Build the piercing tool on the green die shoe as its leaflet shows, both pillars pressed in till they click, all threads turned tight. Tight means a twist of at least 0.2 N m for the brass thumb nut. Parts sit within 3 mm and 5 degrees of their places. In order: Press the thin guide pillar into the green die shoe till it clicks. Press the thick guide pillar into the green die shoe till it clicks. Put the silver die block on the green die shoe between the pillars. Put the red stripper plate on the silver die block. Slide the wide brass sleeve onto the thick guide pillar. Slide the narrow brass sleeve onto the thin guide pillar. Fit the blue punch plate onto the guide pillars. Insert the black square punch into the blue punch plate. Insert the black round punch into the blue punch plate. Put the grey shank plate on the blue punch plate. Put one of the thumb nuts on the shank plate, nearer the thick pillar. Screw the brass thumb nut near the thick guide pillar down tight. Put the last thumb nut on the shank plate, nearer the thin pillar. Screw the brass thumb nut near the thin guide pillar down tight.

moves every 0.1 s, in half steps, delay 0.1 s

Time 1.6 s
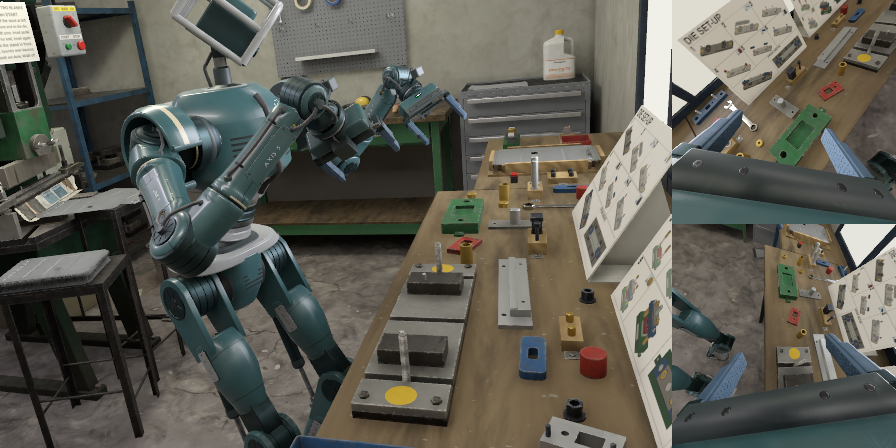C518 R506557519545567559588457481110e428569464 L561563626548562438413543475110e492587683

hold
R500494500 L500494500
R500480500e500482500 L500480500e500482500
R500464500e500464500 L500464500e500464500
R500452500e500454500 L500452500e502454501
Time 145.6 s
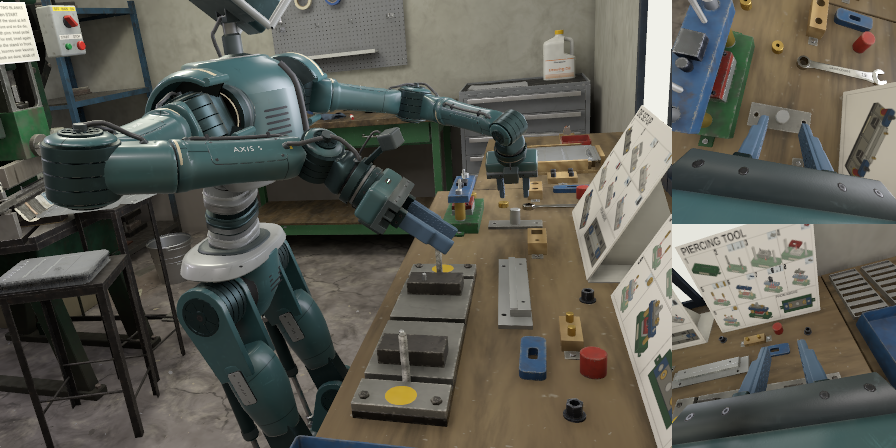C518 R528569435577559476470500404038e418526416 L593603590516584552595500470043e541545621

L500502500500500500500
hold
hold
L502516506500498500500
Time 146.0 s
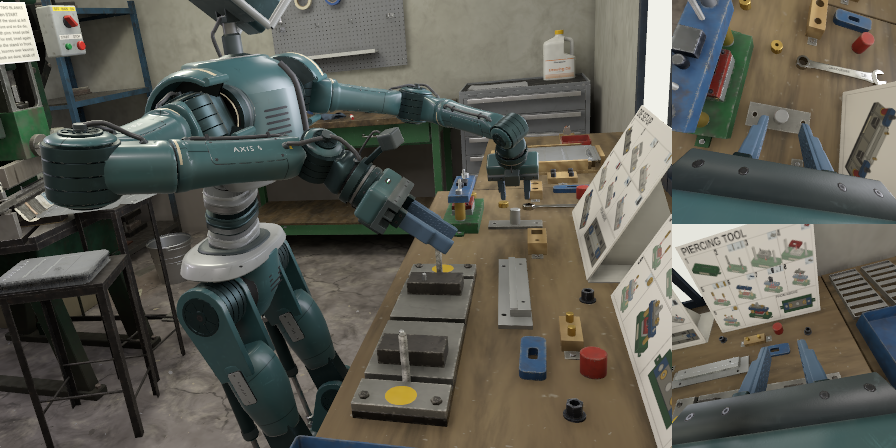C518 R528569435577559476470500404038e418526416 L593604590517584552595500470043e541545620

L502532514498496501500
L504546520499496502500
L505552524499496502500
L506552521e496514499
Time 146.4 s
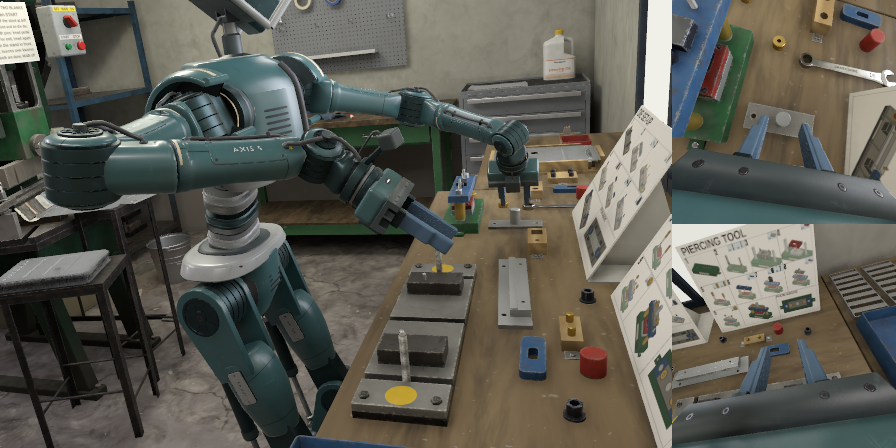C518 R528569435577559476470500404038e418526416 L593611593514584552596501472043e539549621

L505546519
L503528512
hold
hold
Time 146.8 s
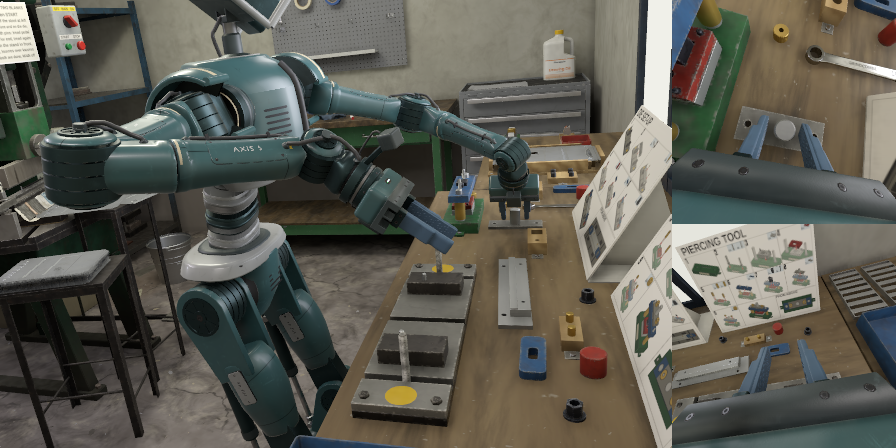C518 R528569435577559476470500404038e418526416 L594619597514584552596501473043e539551621

L500498500500500500460
L500500500500500500460
L500500500500500500460
hold
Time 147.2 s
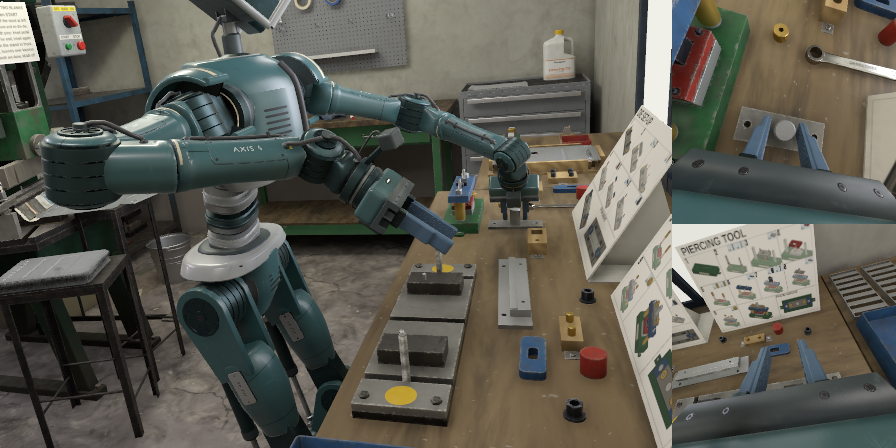C518 R528569435577559476470500404038e418526416 L594619597514584552596501473027e539551621

hold
hold
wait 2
L500484500
L500462500500504500500
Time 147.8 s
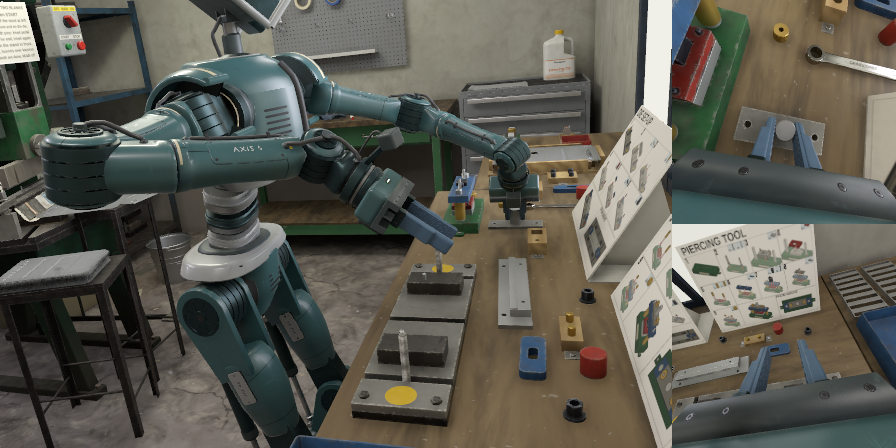C518 R528570435577559476470500404038e418526416 L594618597514584552596501473024e539550621

L501430502502524499500
L498406501501546498500
L497396503500560500500
L493398504500564500500
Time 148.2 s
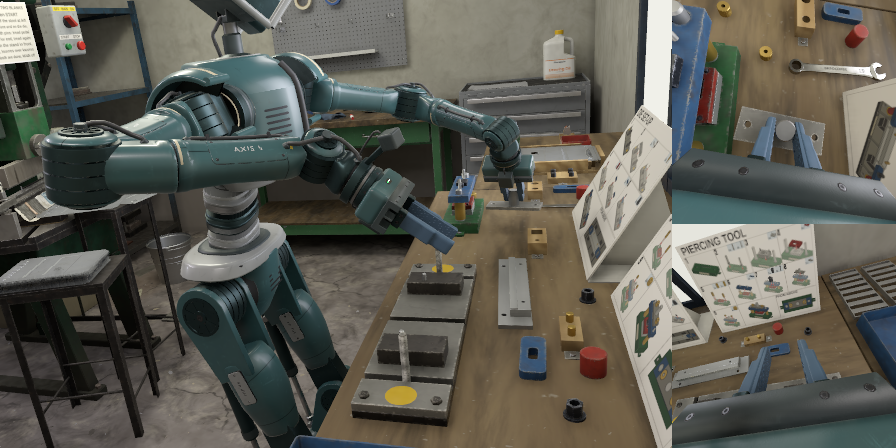C518 R528569435577559476470500404038e418526416 L594601597529584545584501446024e537542633

L484404511502564499500
L473410516502564499500
L456430529500564500500
L441454540500564500500
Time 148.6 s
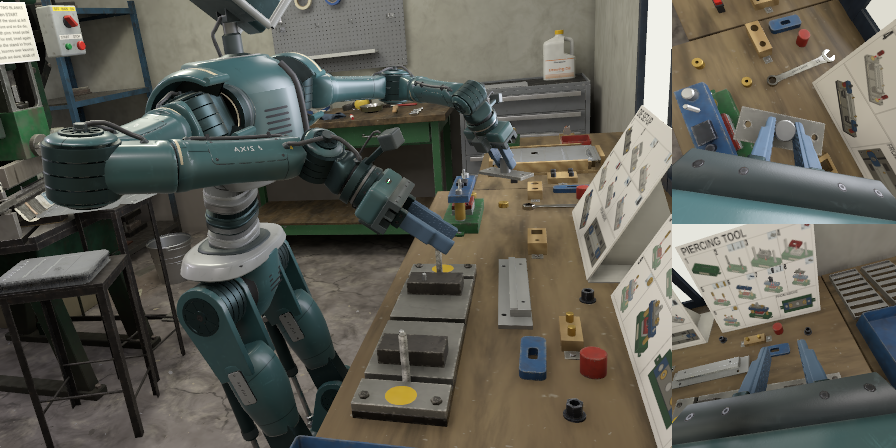C518 R528570435577559476470501404038e418526416 L589583601547584527549500413024e527533651

L431478549500562500500
L425494550500564500500
L419508550500564500500
L422512547500562500500
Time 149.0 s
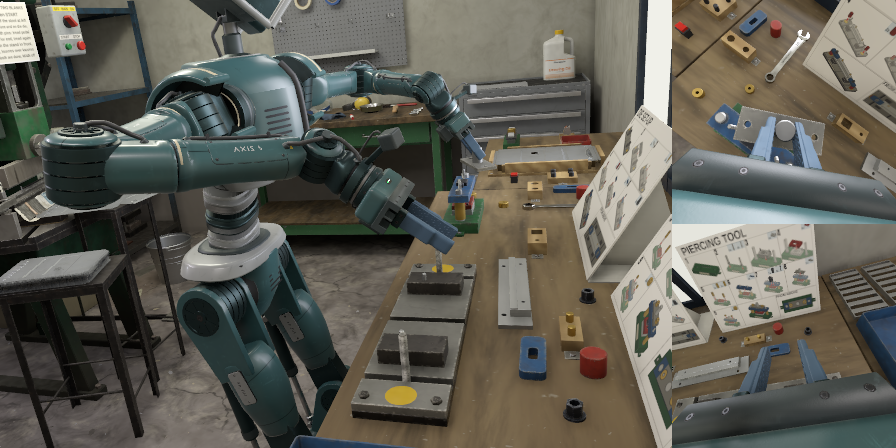C518 R528569435577559476470501404038e418526416 L573581611554584502504500400024e502529672

L434514539500552500500
L452510530500538500500
L472506518500524500500e447494513
L486502510
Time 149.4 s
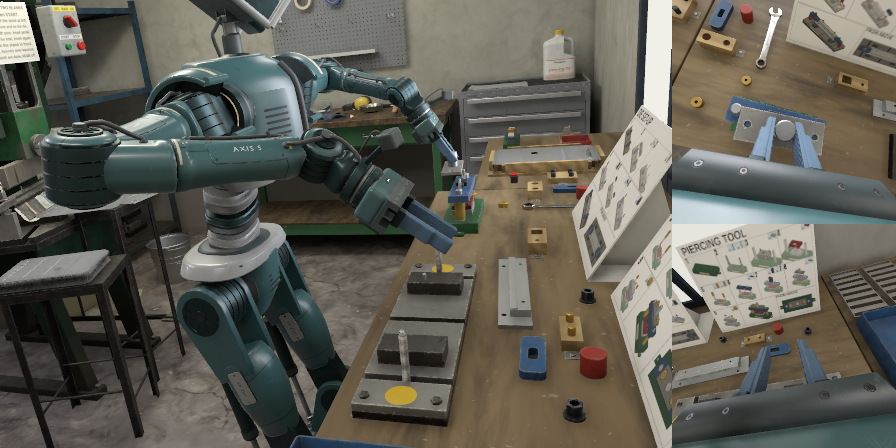C518 R528570435577559476470500404038e418526416 L562583618552584485474499404024e482525678

hold
L498498501500500500500
hold
L500498500
L502498499
L514500498
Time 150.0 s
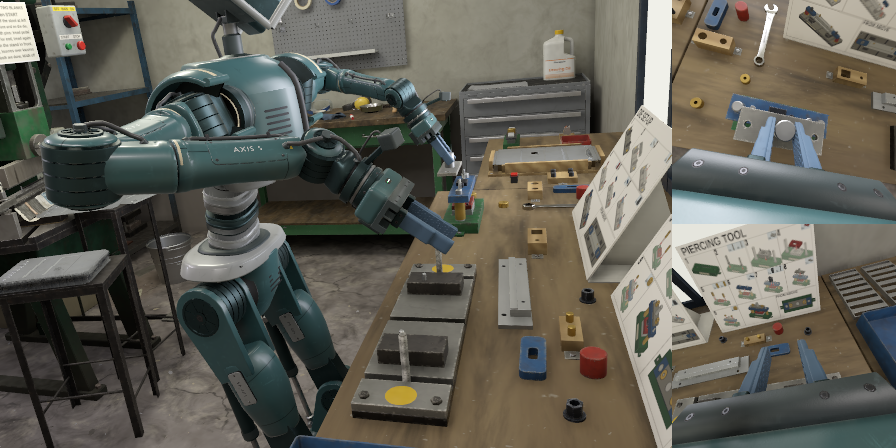C518 R528569435577559476470500404038e418527416 L562584618552584484472499404024e481525678

L526502495502502499500
L531506493502502501500
L530510496
L518508497
